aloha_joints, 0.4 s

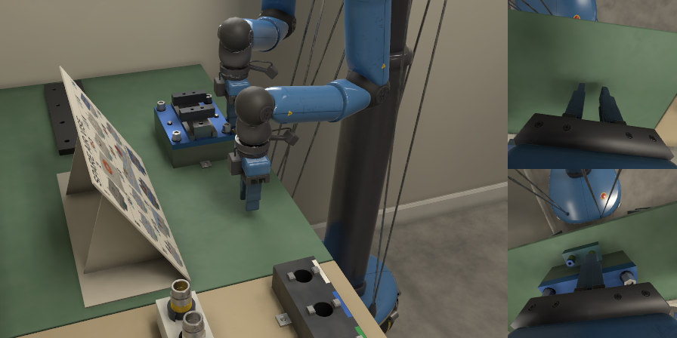R joints -53 -8 120 0 -112 54, 257 23 920, 0 0 -100, 0 100 0, 0. L joints 22 -20 125 0 -106 -21, 294 300 897, 0 0 -100, -1 100 0, 29. Torso joints 759. Base. Camera 611 1295 1711, -25 -78 -58, -96 28 4
[0.377, -0.342, 2.188, 0.003, -1.843, -0.371, 0.30, -0.933, -0.136, 2.091, 0.000, -1.951, 0.937, 0.00, 0.759, 0.000, 0.000, 0.000]

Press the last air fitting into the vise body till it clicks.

[0.376, -0.342, 2.188, 0.003, -1.843, -0.370, 0.30, -0.933, -0.140, 2.078, 0.000, -1.934, 0.937, 0.00, 0.759, 0.000, 0.000, 0.000]
